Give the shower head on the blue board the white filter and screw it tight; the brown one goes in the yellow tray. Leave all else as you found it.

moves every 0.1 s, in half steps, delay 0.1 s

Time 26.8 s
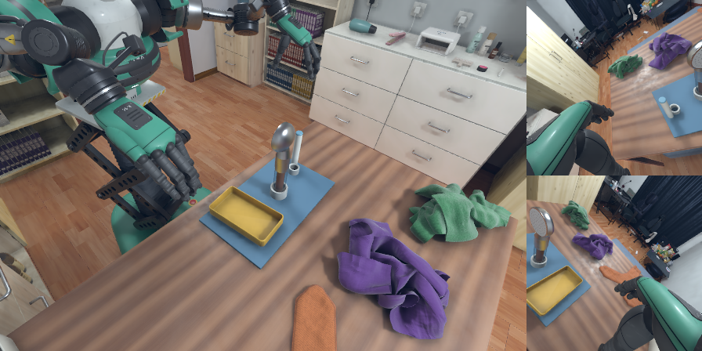C545 R460582332500600500591500458096t515488623i521606624m504606625r487607622l472604602e353526335 L524580443500600500409500541096t515512623i521394624m504394625r487393622l472396602e485572527

hold
B502500498
B508499491
B517499482
B525498474
L507504495 B530497468
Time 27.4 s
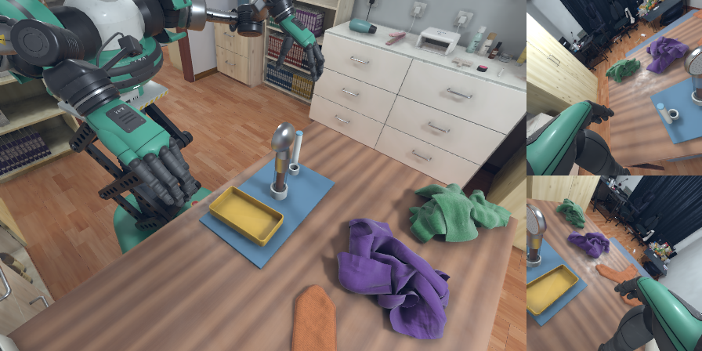C545 R459581328500600500589500455096t515488623i521606624m504606625r487607622l472604602e353526334 L526580437501600500410501544096t515512623i521394624m504394625r487393622l472396602e489572523

B534496463
B536496461
B536497461
B534497464
B530497468
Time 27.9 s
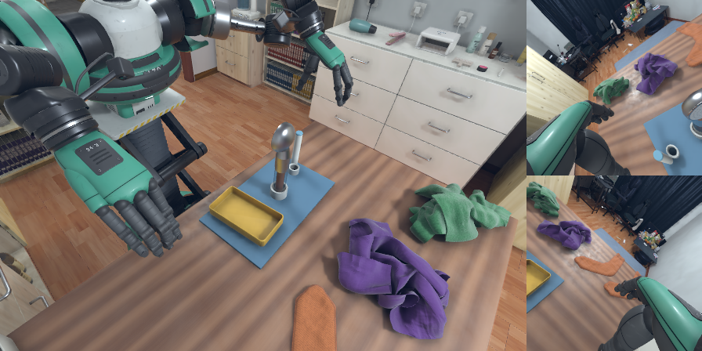C545 R458582308500600500582500443096t515488623i521606624m504606625r487607622l472604602e353526330 L539580407500600500417500556096t515512623i521394624m504394625r487393622l472396602e513572499

B523498474
B516499482
B508499491
hold
hold
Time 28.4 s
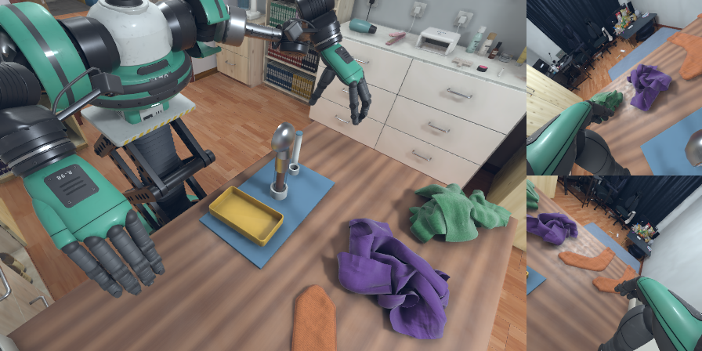C545 R456582298500600500578500438096t515488623i521606624m504606625r487607622l472604602e352526327 L544580391500600500421500562096t515512623i521394624m504394625r487393622l472396602e526572482

hold
hold
hold
hold
Ri499500500m500490500r500497501
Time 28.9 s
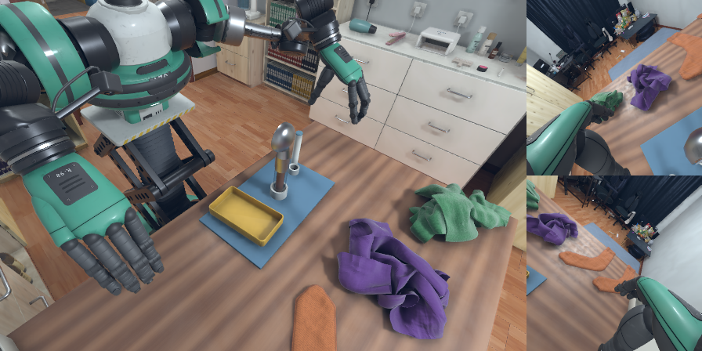C545 R456582299500600500578500438096t515488623i521606624m504606625r487607622l472604602e352526327 L544580391500600500421500562096t515512623i521394624m504394625r487393622l472396602e526572482

Ri497500500m500466493r500476499l501488505
Ri495500500m501446471r501442481l505457504
Ri495500500m502453457r502442455l507438480
Rm501475463r503465451l505452456
Rm501493482l502481459
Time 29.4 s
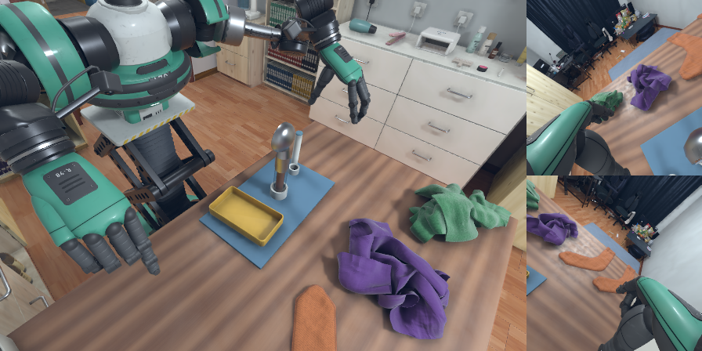C545 R456582299500600500578500438073t515488623i516605624m505547589r489543589l478546594e352526327 L544580391500600500421500562096t515512623i521394624m504394625r487393622l472396602e526572482

Rm501498493l500499478
Rm500500495r500500494l501501493
Rm500500496r500501496l501501496
Rl501500498
R498504498502502498500l500500499
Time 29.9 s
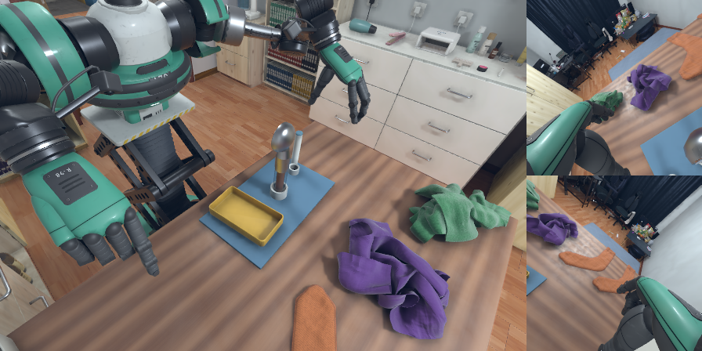C545 R455582299500600500578500438072t515488623i515605624m506544575r490540567l479539560e352526327 L544580391500600500421500562096t515512623i521394624m504394625r487393622l472396602e526572482

R497510495505504495500
R495516493508506491500e485536491
R496524491511508488500e480552488
R497534493515508487500e478566485
R504542499518510483500e483576484
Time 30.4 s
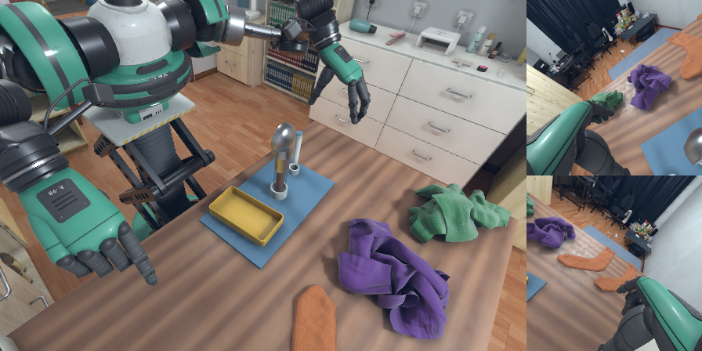C545 R455586298507599507575499434072t515488623i515605624m506544575r490540566l479539560e349533325 L544580391500600500421500562096t515512623i521394624m504394625r487393622l472396602e526572482

R513550507520510482500e491586484
R523556517522508480500e495598487
R535558529524504480500
R550556545527502479500e518612489
R562554559527500479500e530612494
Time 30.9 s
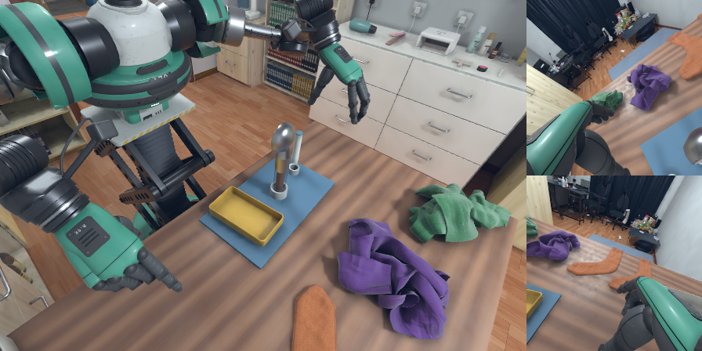C545 R462600303525593526570501429072t515488623i515605624m506544575r490540566l479539560e347557321 L544580391500600500421500561096t515512623i521394624m504394625r487393622l472396602e526573482

R575544574525496478500e544608497
R580534588525494478500e555602501
R585520597524490480500e562592504
R581510604522488482500e567582509
R575500605518488483500e567570511
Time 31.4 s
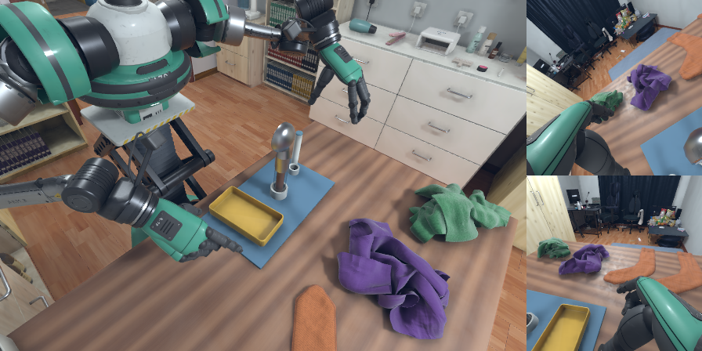C545 R483609326539578549575504434072t515488623i515605624m506544575r490540566l479539560e360585321 L544580391500600500421500561096t515512623i521394624m504394625r487393622l472396602e526572482

R567492601516488483500e563558513
R557486591513488486500
R545484578511490488500
R532486562508492491500
R520488543505494493500
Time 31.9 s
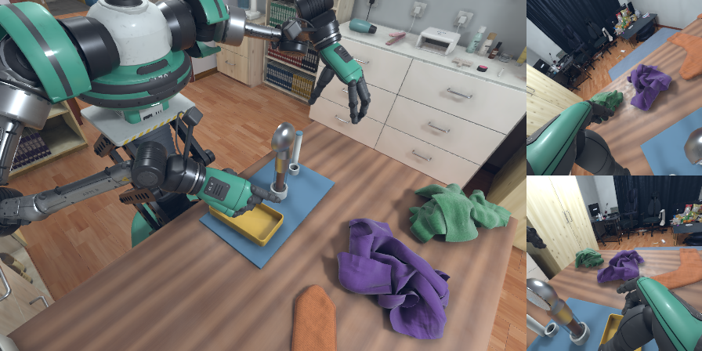C545 R499607351542566562582502443072t515488623i515605624m506544575r490540566l479539560e377600324 L544580391500600500421500561096t515512623i521394624m504394625r487393622l472396602e526572482

R510492522
hold
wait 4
R498500500
hold
hold
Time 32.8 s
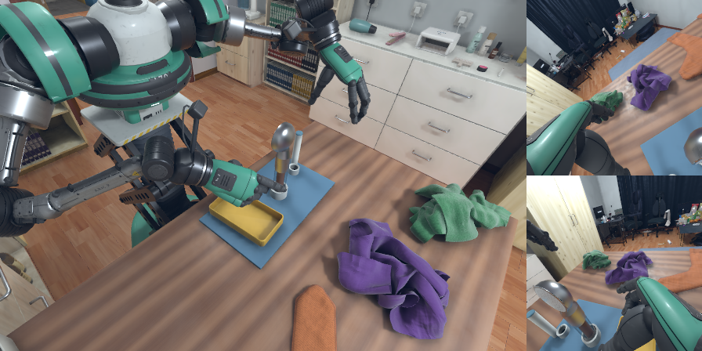C545 R501605355542564564583501444072t515488623i515605624m506544575r490540566l479539560e380603326 L544580391500600500421500562096t515512623i521394624m504394625r487393622l472396602e526572482

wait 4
R500500502505498495500t500505502i500489502 L489492496500508500500t500495501i500505501m500506500r500506500l500504502
R501504504512498492500t500511502i500483502 L476482489500516500500t500489501i500511501m500511500r500511500l500508504
R513520519514498491500t500511501i500485501 L463474480500526500500t500489501i500513501m500512500r500512500l500507504
R525536536512498490500t500512500i500489500 L454472474500534500500t500488500i500512500m500512500r500512500l500505502
R533544547510498492500t500509500i500496500 L448478473500536500500t500497500i500499500m500501500r500506500l501506503
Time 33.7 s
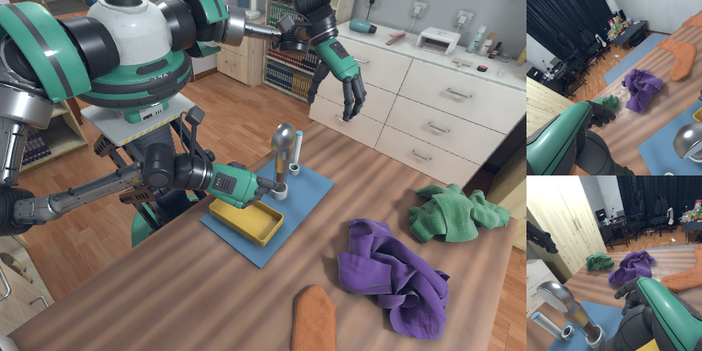C545 R502607357544558568584500445054t515498625i515590626m506544575r490540566l479539560e379605327 L539577389500600500428500570082t515502624i521406626m504404625r488404622l472402606e527572480

R533546547507500495500t500510500i500496500 L446486473500536500500t500488500i500505500m500503500r500506500l501507503
R527536538t500504500i500495500m500500499r500500499 L448494473500538502500t500497500i500502500m500503500r500502500l500506502
R517524526502500498500t501517499i502480498m500500497r500500497l500501498 L448500473500538502500t500496500m500505500r500503500l500504501
R507512514t500501500i500499500m501500500r499500500l500501500 L446504473500538500500m500501500r500502500
Rt499499500m500500501r500500501l500500501 L448508473500536500500t501482499i500509500m500504500
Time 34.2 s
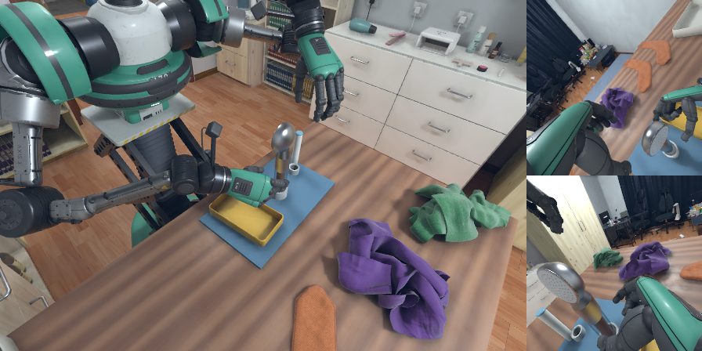C545 R510617368546552572584500446033t516512625i516577625m506544573r490540565l479539559e385613335 L525574382500600500456500590066t515492625i521412626m504412625r488412622l473412609e527572474

Rt499495500 L458506477500530502500t499500500i500501500m500502500
L469504483500526502500t500496500i500503500m500504500
Ri500501500 L483500493500540500500t499509500i500498500m500501500
L496500499500562500500
L502500500500584502500
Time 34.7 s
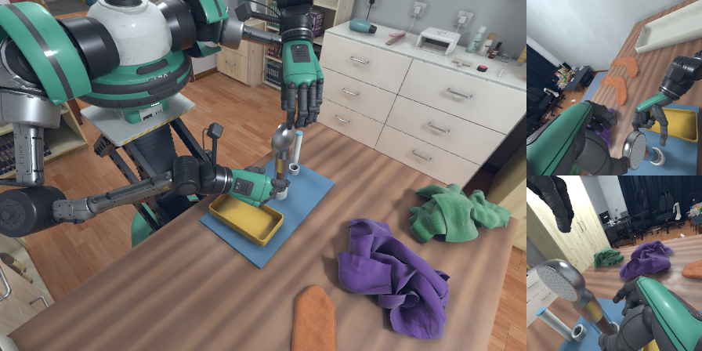C545 R510617369546552572584500446036t515512625i515582626m506544574r490540566l478539560e385613335 L515575377500600501488500599056t515487625i521416626m504415625r488414622l473412609e527574469

L502500500498598502500
L500498500498606500500
L500498500498608500500
L498500498500610500500e498460436
L500500498500610500500e501428445
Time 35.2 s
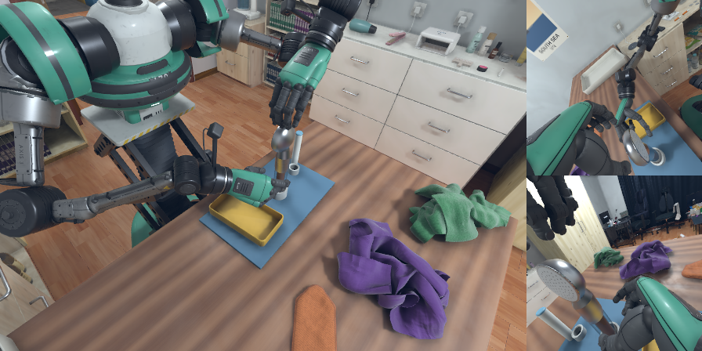C545 R510617369546552572584500446036t515511625i515582626m506544574r490540566l478539560e385613335 L515575377500600500569500572062t515492624i521415626m504415625r488414622l473412609e526575459

L502498500500608500500e498410449
L500498502498604500500e491414445
L500500500498590500500e486408458
L500500498500576500500e478392467
L502500500500568500500e468384467
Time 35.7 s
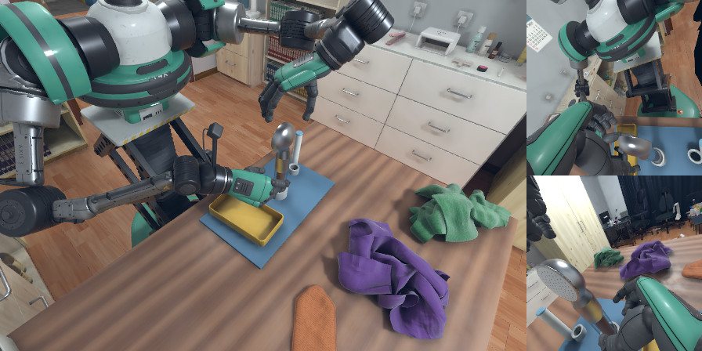C545 R510617369546552572584500446036t515511625i515582626m506544574r490540566l478539560e385613335 L515575377500600500599500484062t515492624i521415626m504415625r488414622l473412609e524553445

Re498498500 L502498502498562500500e457392469
L502500502498552500500e455410473
L502500502500532500500e467446481
hold
hold
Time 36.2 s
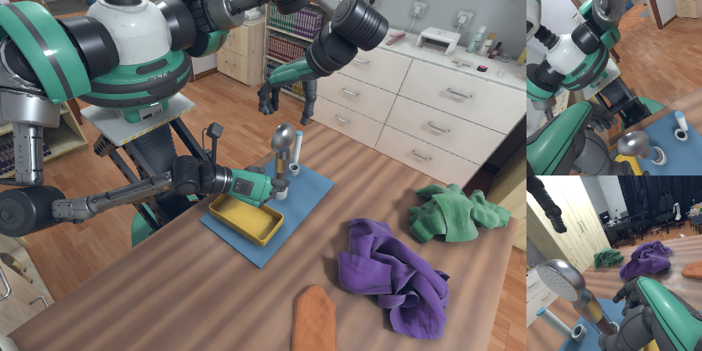C545 R510617368546552572584500446036t515511625i515582626m506544574r490540566l478539560e385613335 L515575377500600500579500439062t515492624i521415626m504415625r488414622l473412609e515529438

L502502500
Rt500502500i500498500 L500502500t500498500m500502500r500502500l500502500
R505504507t500505500i500495500 L498514502t500495500i500503500m500505500r500505500l500505500
R509510516 L500530502m500505500r500505500l500505500
R515518526t500504500i500495500 L501548504t500496500i500504500m500505500r500505500l500505500e508512502
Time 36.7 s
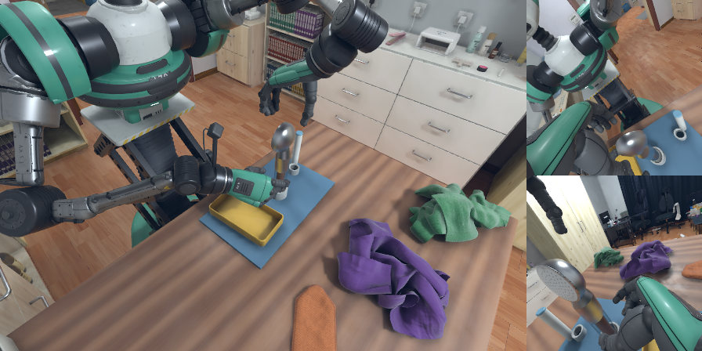C545 R510618369546552572584500446033t515513625i515580626m506544574r490540566l478539560e385613336 L515576377500600500578500438059t515490624i521416626m504417625r488416622l473415609e515529438

R518522530t500504500i500494500 L499560504500500498500t500496500i500504500m500505500r500505500l500505500
R519520528500502500500t500504500i500494500 L499558504t500496500i500504500m500505500r500505500l500505500
R516516524t500504500i500494500 L499546504t500496500i500505500m500505500r500505500l500505500
R509510514t500505500i500494500 L499526504t500496500i500506500m500505500r500505500l500505500
Rt500505500i500494500 Lt500496500i500506500m500505500r500505500l500505500
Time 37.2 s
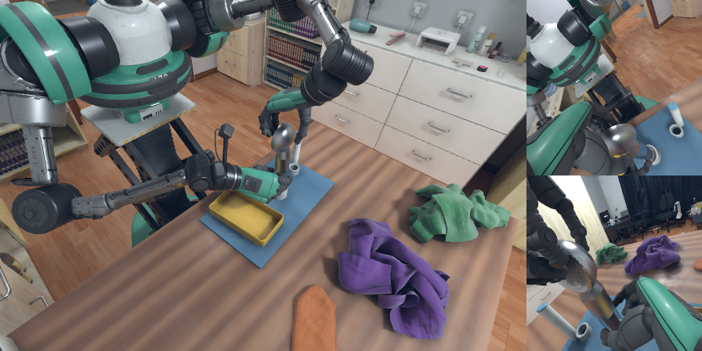C545 R515623376547551572584500446023t515520625i515571626m506544574r490540566l478539560e389618341 L515590378501600500579500438045t515483624i521422626m504425625r488424622l473423609e517534439

Rt500505500i500494500 Lt500496500i500507500m500505500r500505500l500505500
Rt500505499i500494499 Lt500495500i500507500m500505500r500505500l500505500
Rt502522494i503478492m500500498r500500498l501500498 L500500500t500495500i500507500m500505500r500505500l500505500
Rt504536486i506465483m500500497r500500497l501500497 L500500500t500495500i500507500m500505500r500505500l500505500
Rt505542481i508460478m500500497r500500497 Lt500500499m500501500r500505500l500505500
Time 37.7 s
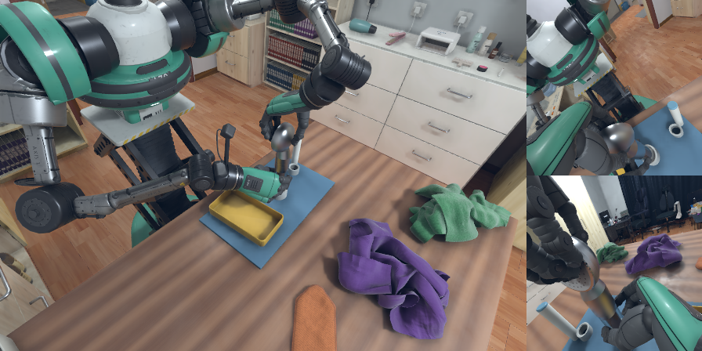C545 R515623377547552572584500446017t515523625i515566626m506544574r490540566l479539559e390618342 L515591378501600500578500438030t515477625i521433626m504433626r488432622l472431609e517534439

Rt505542481i508459478m500500497r500500497l501500497 Lt501486497i500508498m500503499r500506500l500505500
R498498500m500500497r500500497 Lt503469490i499515494m500507497
Rm500500497r500500497l500500498 Lt505456481i499522491m500511495r500506498
Rm500500497r500500497l500500498 Li499522491r501507497
R498498498500502500500 L500498502500494500500t505457481i500524490m501512495l500502500
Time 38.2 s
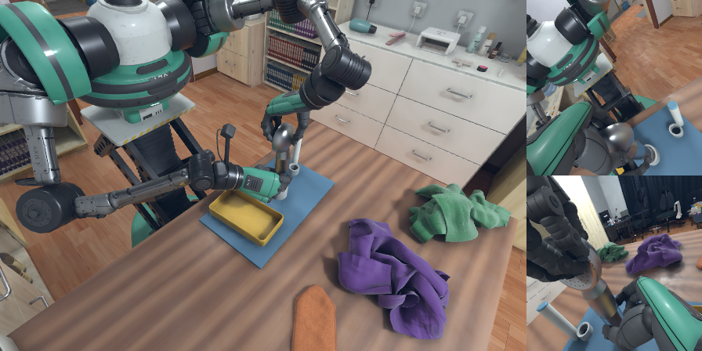C545 R515623377547551572584500446014t515526624i515566625m506544569r490540561l479539555e390618342 L515591378501600500578500438025t515475624i520435626m504435625r487436622l472438609e517534439

R498498498500504500500m500500497r500501497l500501498 L498498502500488500500t504458481i500525490
R498498500500506500500 L498498502500478500500e503492515
R498498500500508500500t505539482m500500497l500501498 L498498502500472500500
R500500500500510500500m500501498r499501499 L498498502500466500500
R500500500500512500500 L498498500500462502500t507457480i498522491r500508497
